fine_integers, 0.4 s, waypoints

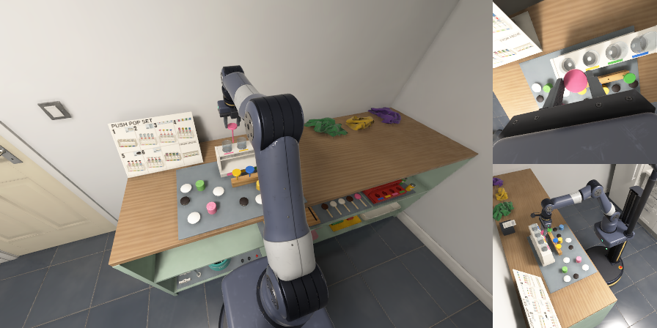R 673 3 322, 26 1 -97, 1 -100 0, 44. Base. Head -17 46. Camera 19 130 743, 67 -20 -72, -28 -96 0
67317,261,32174,-31100,-193,-4149,4435,0,0,0,-2889,7969

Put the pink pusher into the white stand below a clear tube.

69719,3225,28164,-31069,-205,-4196,4097,2,-10,1,-2883,7967
